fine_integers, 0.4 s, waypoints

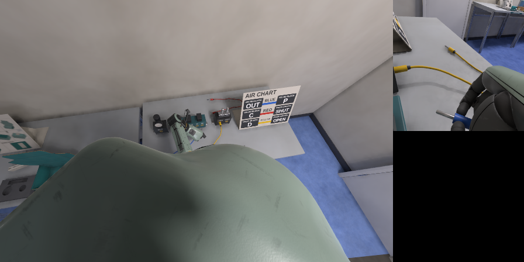R 436 254 907, 39 2 -92, -7 -100 -5, 3, tips 22 40 128, 24 69 130, 8 55 75, -14 52 67. Base. Camera 82 37 1800, 36 25 -90, 57 -82 0
43591,25359,90693,-30465,1165,-6135,260,2224,4029,12795,2431,6943,13044,811,5454,7538,-1350,5158,6703,0,0,0

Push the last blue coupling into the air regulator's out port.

40052,26431,96029,-28238,-244,-6372,0,2429,5338,12180,2635,5730,12324,813,5462,7537,-1348,5112,6701,-63,0,3
